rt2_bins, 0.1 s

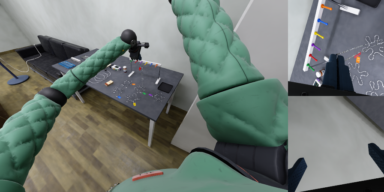R 1028 -596 748, 47 -17 -87, 4 99 -17, 110. L 824 -253 329, 45 -43 -78, -62 48 -62, 1. Camera 143 -32 649, 66 -25 -71, -35 -94 0

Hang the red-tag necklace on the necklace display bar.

0 128 128 128 128 128 128 0 147 130 128 132 125 128 255
